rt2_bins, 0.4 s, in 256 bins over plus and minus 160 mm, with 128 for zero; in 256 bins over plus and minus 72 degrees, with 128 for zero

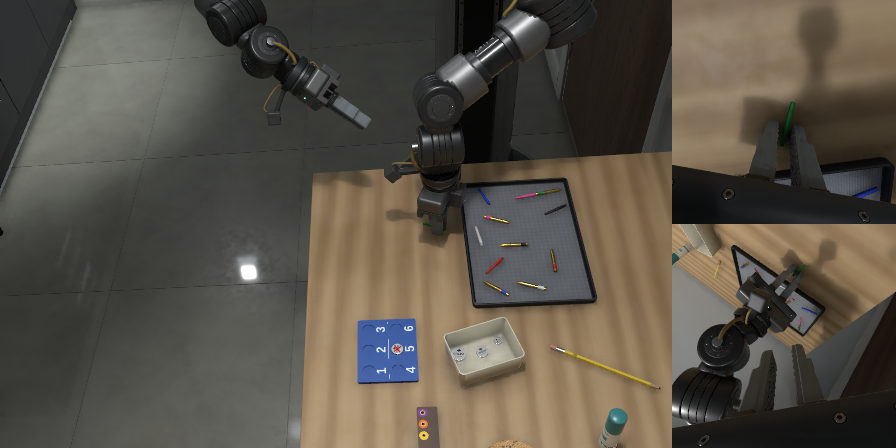R 521 -165 203, 14 81 -57, -61 -39 -70, 18. L 584 -19 12, 0 0 -100, -98 21 0, 13. Camera 1509 87 1106, -62 -21 -75, -20 97 -10

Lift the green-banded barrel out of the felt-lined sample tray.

0 128 128 128 130 149 113 214 127 130 142 128 128 130 224
